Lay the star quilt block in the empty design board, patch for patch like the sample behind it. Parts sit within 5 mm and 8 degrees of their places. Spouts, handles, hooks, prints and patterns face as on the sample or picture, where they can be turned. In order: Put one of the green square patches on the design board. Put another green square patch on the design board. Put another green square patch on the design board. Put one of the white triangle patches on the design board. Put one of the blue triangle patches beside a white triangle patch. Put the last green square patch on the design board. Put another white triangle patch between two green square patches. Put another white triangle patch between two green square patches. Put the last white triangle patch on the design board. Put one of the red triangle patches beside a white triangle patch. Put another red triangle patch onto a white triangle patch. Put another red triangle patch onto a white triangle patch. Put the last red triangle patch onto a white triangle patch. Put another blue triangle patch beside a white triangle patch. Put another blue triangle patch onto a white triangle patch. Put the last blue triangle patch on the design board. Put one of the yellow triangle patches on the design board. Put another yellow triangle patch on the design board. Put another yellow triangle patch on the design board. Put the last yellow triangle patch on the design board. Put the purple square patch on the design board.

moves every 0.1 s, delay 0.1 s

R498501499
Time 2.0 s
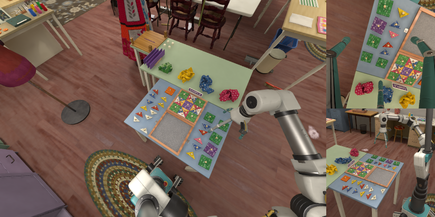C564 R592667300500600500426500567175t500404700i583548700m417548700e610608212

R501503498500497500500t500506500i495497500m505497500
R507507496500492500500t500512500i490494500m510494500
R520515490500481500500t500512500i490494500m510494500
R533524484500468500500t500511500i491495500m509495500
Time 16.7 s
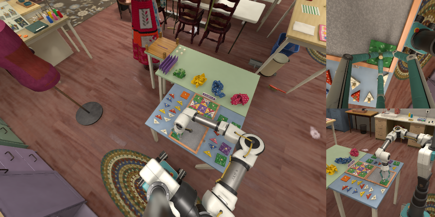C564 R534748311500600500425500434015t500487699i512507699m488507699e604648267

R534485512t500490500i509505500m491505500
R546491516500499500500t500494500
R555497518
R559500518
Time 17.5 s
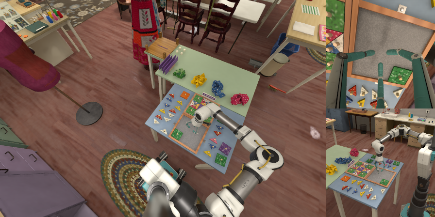C564 R567743323499600500426499432038t500475699i522513699m478512699e617647253

R560500519
R560501520500499500500
R560501520500499500500
R560500519
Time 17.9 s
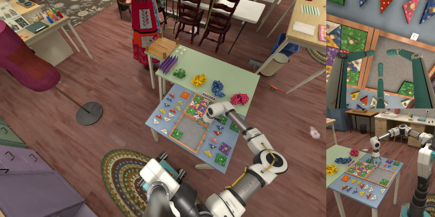C564 R586743329500600499427499431038t500475699i522513699m478512699e621648249

R560500519501499499500
R560500519501498499500
R559501519
R559501519
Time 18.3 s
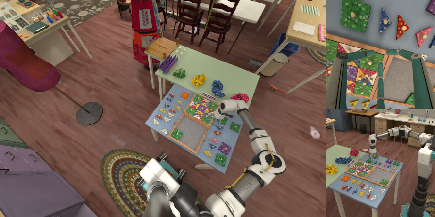C564 R610743337499600499429499430038t500475699i522513699m478512699e621651248

R557503518500499499500
R555506516500499499500
R546509513
R535512509
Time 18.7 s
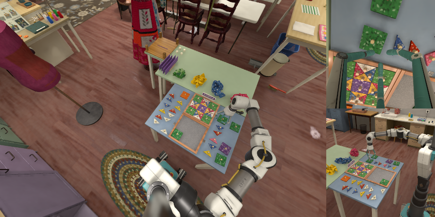C564 R631745344499600499430499429038t500475699i522513699m478512699e617656254

R520512504
R508510500
hold
hold
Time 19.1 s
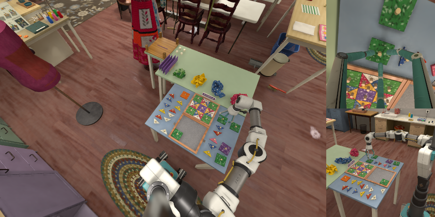C564 R638749346499600499430499429038t500475699i522513699m478512699e612660259

hold
hold
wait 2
R498499498500499500500
hold
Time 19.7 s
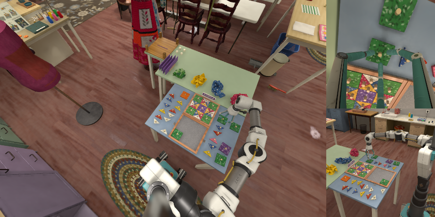C564 R639749346500600499430499429038t500475699i522513699m478512699e612661259

hold
hold
hold
R496506497t500505500i496498500m504498500
R496512497t500510500i491495500m509495500
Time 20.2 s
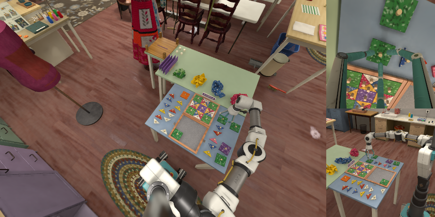C564 R639749347499600499430499428037t500475699i522513699m478512699e611661260

R496515497t500511500i490495500m510495500
R496512497t500505500i495497500m505497500
Rt500504499i495497499m505497499
R496503496t500501500i499499500m501499500
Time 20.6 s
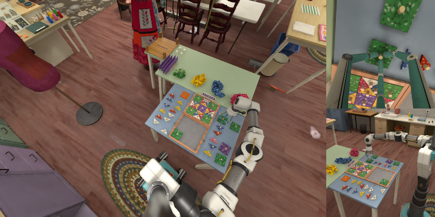C564 R639753347499600499430499428016t500486699i512507699m488507699e610663261

hold
Rt500504499i495497498m505497498
Rt500499500i501500500m499500500
Rt500503499i496498499m504498499
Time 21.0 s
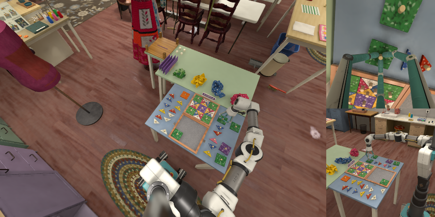C564 R639754347499600499430499428010t500489699i510506698m490505698e610664261

Rt500504499i495497499m505497499
hold
Ri495497498m505497498
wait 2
R497489497
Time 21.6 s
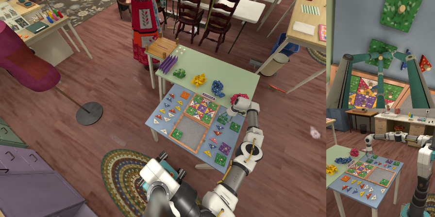C564 R639754347499600499430499428009t500489699i509505699m491505699e610664261

R496478497
R493463497
R488456497
R476460497
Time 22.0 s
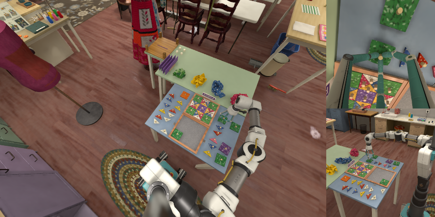C564 R638748347499600499430499428009t500489699i509505699m491505699e612660259

R464470497
R451484498
R444493498500500500500
R438499498
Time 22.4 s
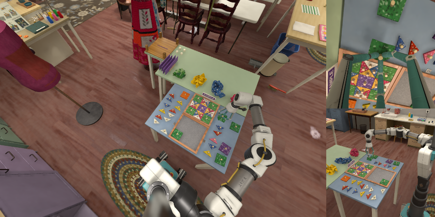C564 R630737347500600500430500428009t500489699i509505699m491505699e615652256

R437500498
R437500497500500500500e491497510
R437500497
R437500497500499500500
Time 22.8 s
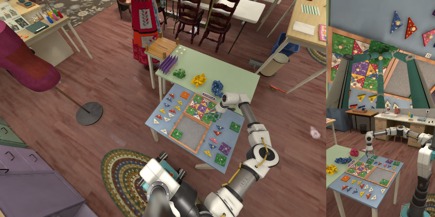C564 R607736346500600500430500428009t500489699i509505699m491505699e615649256

R437500498
R437501497
R437501497
R437500497
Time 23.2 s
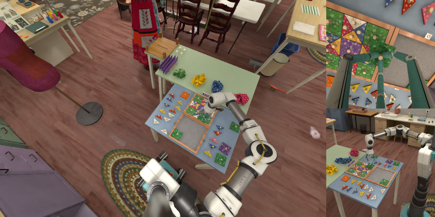C564 R586736345501600500431501428009t500489699i509505699m491505699e612646259

R438501498
R442504498
R448509498500499501500
R460514498
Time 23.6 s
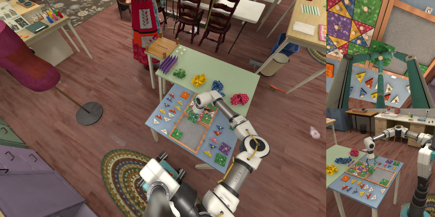C564 R565736344500600500431500428009t500489699i509505699m491505699e605645266

R472518498500500500500
R485518498
R492515499
hold
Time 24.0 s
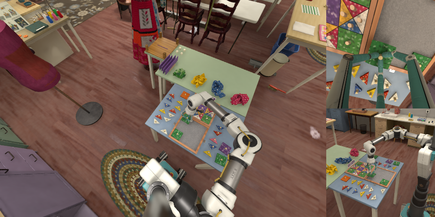C564 R554741343500600500431500427009t500489699i509505699m491505699e601648269

R499504500
hold
R499501499
hold
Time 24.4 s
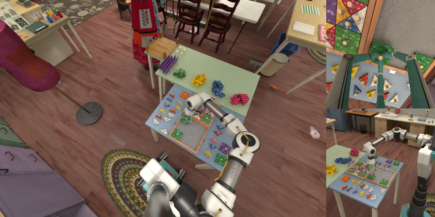C564 R554743344500600500431500427009t500489699i509505699m491505699e601649270

hold
hold
hold
R498501499
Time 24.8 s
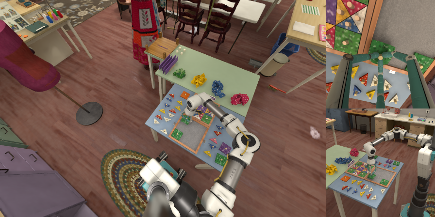C564 R554743343500600500431500427009t500489699i509505699m491505699e601649270

hold
hold
R498507499500499500500
R498514499
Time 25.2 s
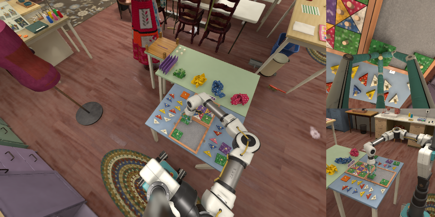C564 R554743343500600500431500427009t500489699i509505699m491505699e601649270

R498519500
R498519501
R498515501
R498512501
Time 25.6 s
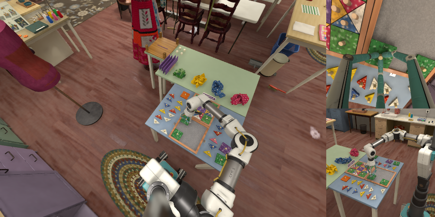C564 R554748343500600500432500427009t500489699i509505699m491505699e601652270

R498508501
hold
hold
hold
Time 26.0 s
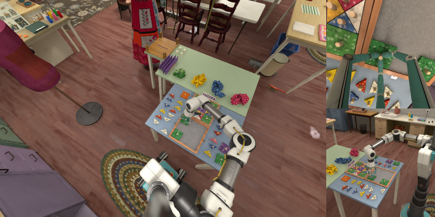C564 R554752344500600500432500427009t500489699i509505698m491505698e600654271

Rt500502499i498498499m502499499
Rt500501500i500500501m501500500
Rt500499500i501501500m499500500
R499498500t500498500i502501500m498501500
R499492499t500497500i502501500m498501500
R501484499t500497500i502501500m498502500
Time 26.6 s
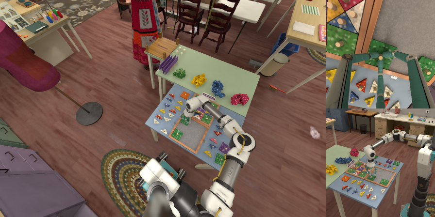C564 R554751344500600500432500427012t500487699i511506699m489506699e600654271

R509480498t500491500i508505500m492505500
R520480496t500490500i509506500m490506500
R536485494t500492501i508505501m492504501
R548491492m496502501
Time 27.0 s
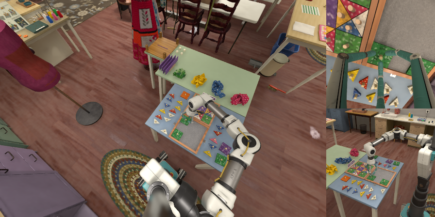C564 R559745343500600500432500427033t500477699i519511699m480511699e603651269

R557497491500499500500
R561500490
R562501490
R562501490
